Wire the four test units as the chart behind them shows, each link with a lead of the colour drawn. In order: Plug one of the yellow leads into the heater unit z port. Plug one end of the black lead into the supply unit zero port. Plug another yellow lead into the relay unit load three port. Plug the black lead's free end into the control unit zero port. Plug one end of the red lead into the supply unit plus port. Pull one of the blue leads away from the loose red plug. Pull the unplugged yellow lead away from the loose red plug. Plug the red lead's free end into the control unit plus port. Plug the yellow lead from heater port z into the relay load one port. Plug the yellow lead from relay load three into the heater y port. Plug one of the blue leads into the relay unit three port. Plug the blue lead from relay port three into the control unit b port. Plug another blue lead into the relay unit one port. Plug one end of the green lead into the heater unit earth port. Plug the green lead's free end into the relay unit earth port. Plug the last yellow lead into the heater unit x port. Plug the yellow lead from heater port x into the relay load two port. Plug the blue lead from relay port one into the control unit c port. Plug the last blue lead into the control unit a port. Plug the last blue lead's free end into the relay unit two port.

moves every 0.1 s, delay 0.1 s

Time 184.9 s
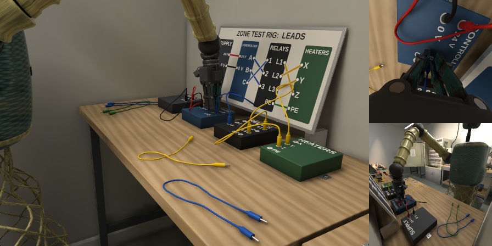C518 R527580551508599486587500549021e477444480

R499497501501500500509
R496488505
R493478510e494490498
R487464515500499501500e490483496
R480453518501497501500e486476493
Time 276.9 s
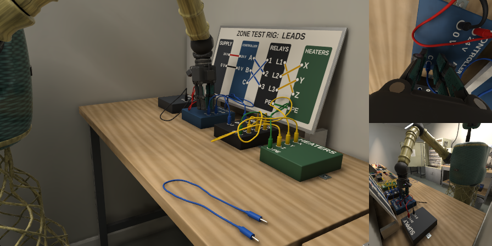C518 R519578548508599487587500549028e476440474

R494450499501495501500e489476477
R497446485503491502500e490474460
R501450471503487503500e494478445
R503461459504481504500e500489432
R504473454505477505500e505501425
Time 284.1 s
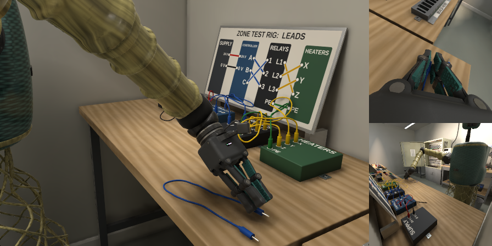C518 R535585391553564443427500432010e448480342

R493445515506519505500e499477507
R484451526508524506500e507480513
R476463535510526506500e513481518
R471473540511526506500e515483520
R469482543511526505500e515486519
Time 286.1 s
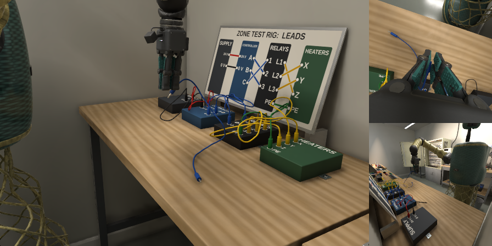C518 R488544478497600498457501590010e458449367

R518498554504527488500e513467555
R521499555503527487500e512465563
R523499555502527487500e510465572
R524500555501527487500e508468579
R529503554500526487500e507474585
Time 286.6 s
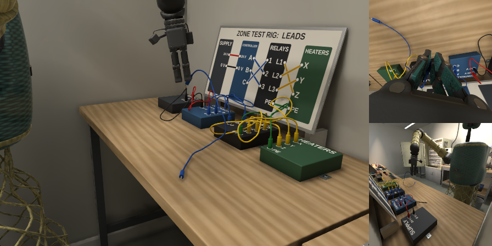C518 R499543506518598498505501600010e465431399

R533507552498526488500e506482589
R537510550497526488500e505492591
R539511549496526488500e504501592
R540512548494526488500e504510592
R539514547493526489500e504520591
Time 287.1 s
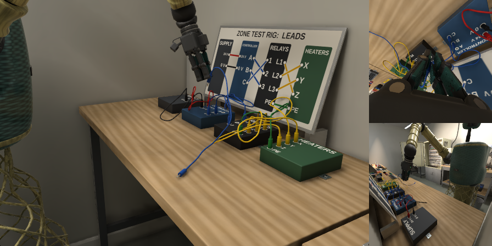C518 R518548532533592479552501586010e468424445

R537519546492526489500e504532589
R533524544492525490500e504542584
R520530534493521492500e503543569
R508533522494515495500e503538550
R501528512496509496500
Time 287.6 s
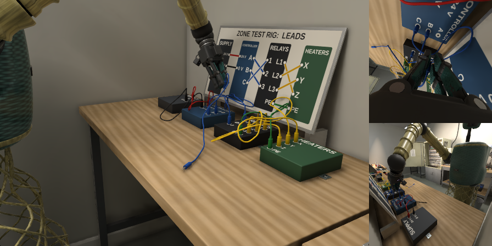C518 R534560553531582452583501555010e471441489

R499521507498506498500
R499517503
R500516501
R500514500
R499511500e504507501
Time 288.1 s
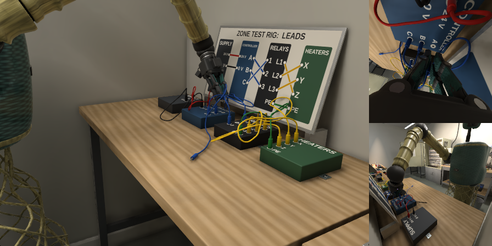C518 R535571555529580448587500549010e472452500

R500506500
R500503500
hold
hold
hold
hold
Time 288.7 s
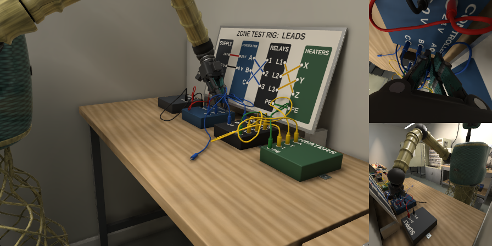C518 R535573555529580448587500549010e473453500

hold
R500501499
hold
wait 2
R500505500500500499500
R500511501499500499500
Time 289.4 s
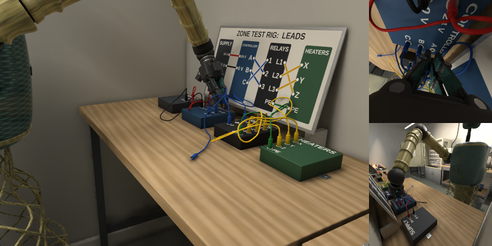C518 R535574555529580448587500549010e473454500

R499512501499500499500
R500510501
R500506500
R500505500
R500504500
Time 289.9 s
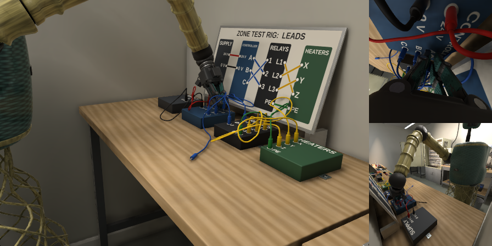C518 R535579555530579447587499549010e473457503

R499504500
hold
hold
R500500500e503501496
R500497500500500500500e502500496
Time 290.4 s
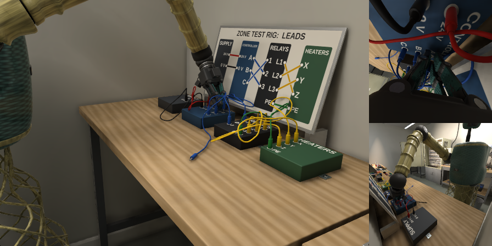C518 R535579555531579447587499549010e473457504

R500496500
R498497501499500500500
R498499502
R499501501
R500503500
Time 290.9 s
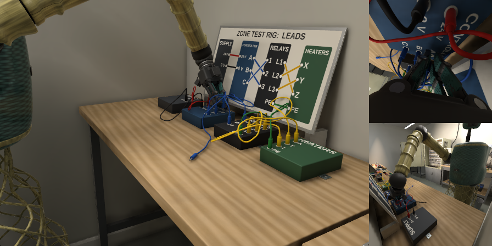C518 R534578556531579446587500549010e473457503

R500504499
R500504500
R500503500
hold
hold
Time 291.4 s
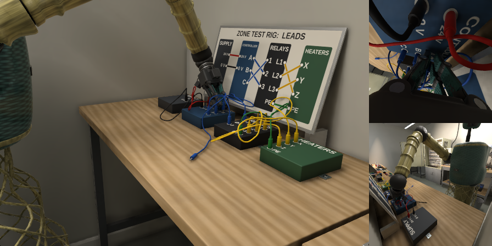C518 R534580556531578446587500549010e473458504

hold
R499501500505500503500
R499501500510500506500
R500501500514500508500
R500500500516500509500e519497458
R499499501518500511500
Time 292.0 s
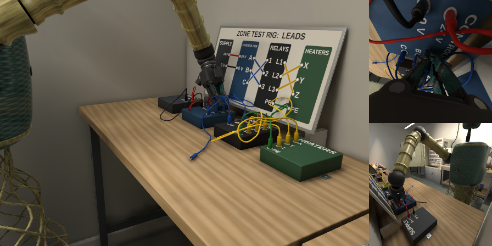C518 R534580555526586456587499549010e477456496

R500499500519500511500
R500499500517500510500
R500501500514500508500
R499505501509500505500
R499509501e507509489
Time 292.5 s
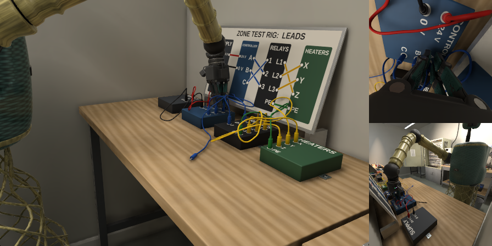C518 R535579555510598483587499549010e485456474

R499512502
R500511501
R500510500
hold
R500507500
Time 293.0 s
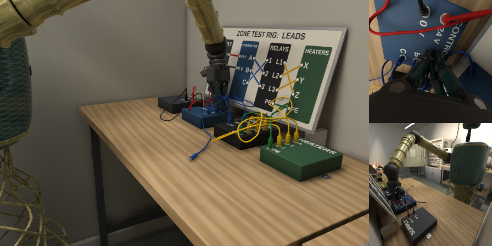C518 R534580555509599486587499549010e486458472

R499503500
R499502500
hold
hold
R499501500500500501510
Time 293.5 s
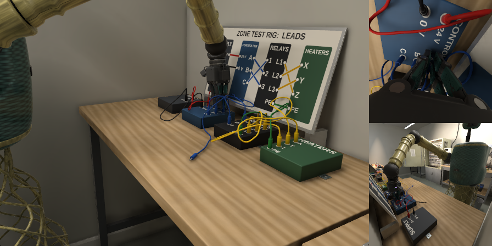C518 R534580555509599486587499549010e486457471

R499500500500500501509
R500499500
R500496501500500500507
R498487503
R496476507e496490497
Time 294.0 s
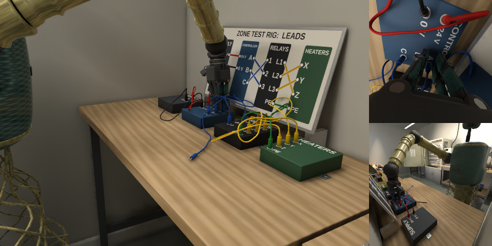C518 R534579556508599486587500549026e486457471

R493460508501500500500e493482493
R491448506501498501500e490475489
R491441497502495502500e489471478
R491443486503491502500e491472465
R492453474503484502500e494478453
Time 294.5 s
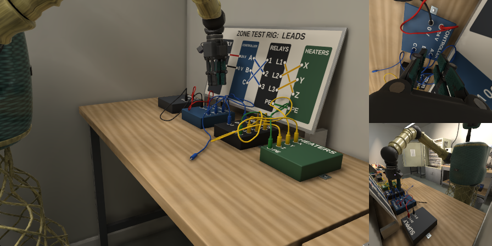C518 R530554557508599489584499554027e482446465

R492467465502477503500e498487447
R492485464501473503500e501496449
R493498465501472502500e503503454
R493506467500472501500e503507457
R493507467500471501500e503509458
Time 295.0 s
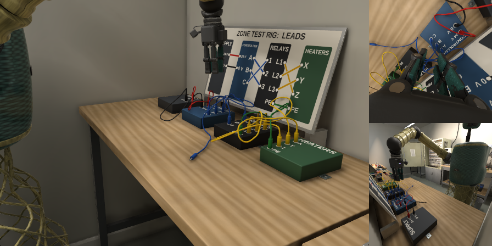C518 R526543539508600496552499585027e481440439

R492507467500471502500e503512458
R492507467500472503500e502515459
R492508468500472504500e502517460
R493508468500472506500e502519462
R492508467499472507500e501519466
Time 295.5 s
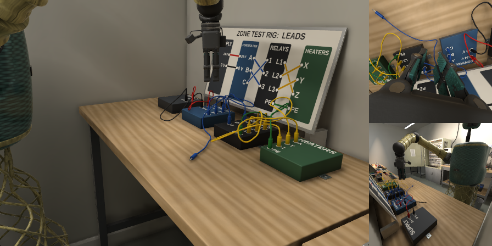C518 R522547521504600500501500600027e482447416

R492508467498473508500e501519470
R492507467497473509500e501517474
R491507467496473510500e500514479
R491508466494474511500e501513486
R491507464491477513500e503512493
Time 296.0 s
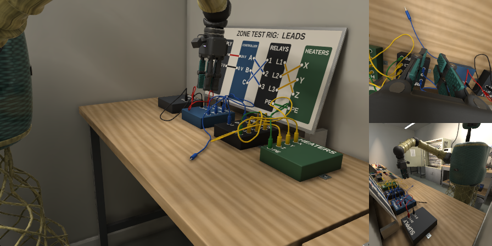C518 R518551503489599494452500588027e482456400

R491507464488480516500
R491508464485483518500
R492507465482485518500
R492507465480486517500e509504523
R491513466479487516500e509499531
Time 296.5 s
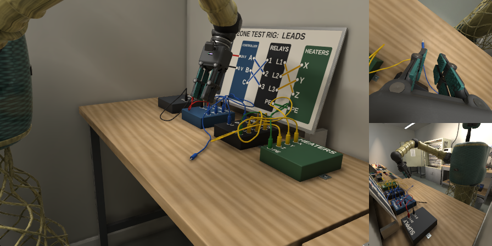C518 R513555483467587463425500567027e484460401

R491523468479487515516e507486546
R493538476482489511500e507484556
R495550484487491506500e511502549
R497550490492493503500e513518532
R498543494497495501500e512523518
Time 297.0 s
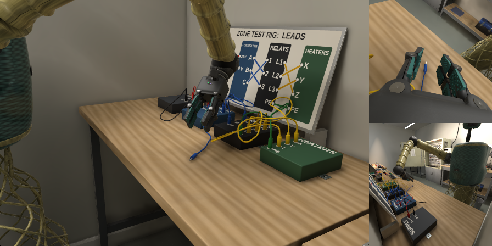C518 R509574469461563433413500550043e489459422

R499530497499497500500
R498516500499498500500
R499507501
R499504500
R500502500
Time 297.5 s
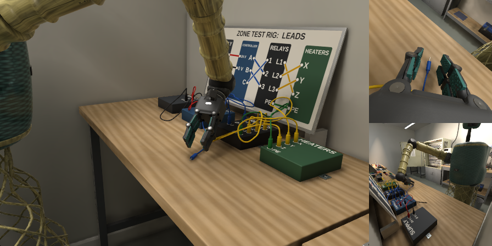C518 R508586468463561430411500546043e493467429

hold
hold
hold
hold
hold
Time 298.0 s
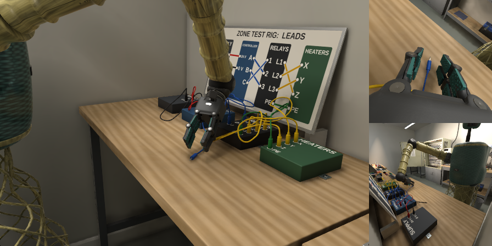C518 R508586468464562430411500546043e493467429

R497505498500498500484
R495510496500495500500
R495511496
R497508497
R498506498e501505496
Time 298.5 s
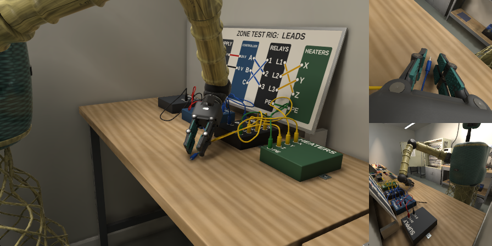C518 R507590467467562429409500542027e493468430

R499504498
R499502499
R499502499500500500490
hold
hold
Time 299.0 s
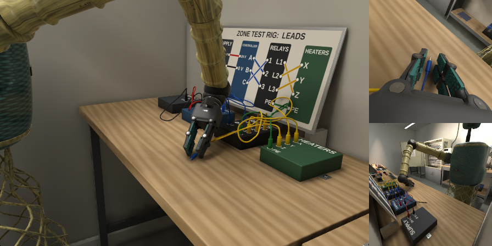C518 R507591466467562429409500542019e494469429

hold
R500502499500500500491
R500502499500500500491
R499502500500500500494
R499502500500500500494
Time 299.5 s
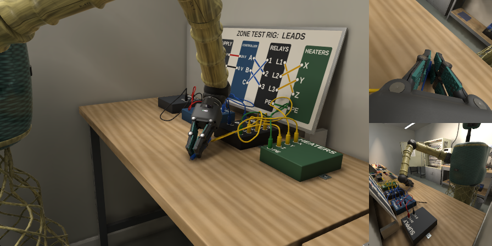C518 R507591466467562429409500542011e494469429

R499502500500500500495
hold
hold
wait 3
R499490499501500500500
R499475499
